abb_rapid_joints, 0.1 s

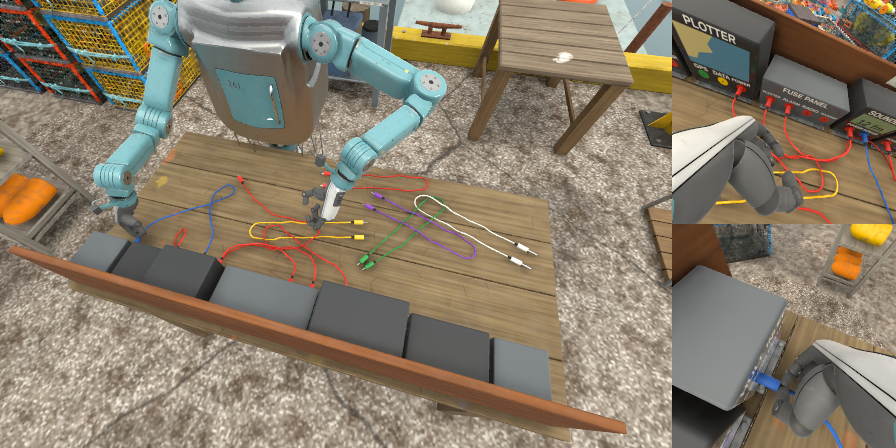R joints 45 14 -24 74 16 -93 123, 607 -221 855, 38 49 -78, -7 -83 -56, 0, tips 16 38 106, 19 54 108, 6 45 63. L joints 27 75 -29 115 85 -53 83, 451 280 982, -1 -83 -56, -74 -37 56, 14, tips 17 -26 106, 17 -68 108, 7 -43 74. Torso joints 328. Base. Camera 864 507 1672, -49 -16 -86, -27 96 -3
T_ROB_R: MoveAbsJ [44.8,14.2,-24.0,73.9,15.9,-92.6,123.3], vmax, fine, tool0;
T_ROB_R: g_MoveTo 0.0;
T_ROB_R: Set_thumb [16.0,38.4,106.1];
T_ROB_R: Set_index [18.8,53.6,107.9];
T_ROB_R: Set_middle [6.2,44.6,63.0];
T_ROB_L: MoveAbsJ [26.8,75.0,-28.5,114.7,85.0,-52.6,82.5], vmax, fine, tool0;
T_ROB_L: g_MoveTo 14.4;
T_ROB_L: Set_thumb [16.8,-26.3,106.1];
T_ROB_L: Set_index [17.1,-68.1,107.7];
T_ROB_L: Set_middle [6.6,-43.3,74.1];
Set_torso [328.3];
Set_base [0.0,0.0,0.0];

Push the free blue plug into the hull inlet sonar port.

T_ROB_R: MoveAbsJ [46.3,13.5,-24.2,71.5,15.7,-90.9,122.9], vmax, fine, tool0;
T_ROB_R: g_MoveTo 0.4;
T_ROB_R: Set_thumb [21.4,60.9,89.1];
T_ROB_R: Set_index [24.9,30.5,89.9];
T_ROB_R: Set_middle [6.2,44.6,62.9];
T_ROB_L: MoveAbsJ [27.3,74.4,-28.7,114.1,84.9,-53.1,82.2], vmax, fine, tool0;
T_ROB_L: g_MoveTo 14.5;
T_ROB_L: Set_thumb [16.7,-26.5,106.1];
T_ROB_L: Set_index [16.9,-68.0,107.7];
T_ROB_L: Set_middle [6.6,-43.3,74.2];
Set_base [0.2,0.0,0.0];
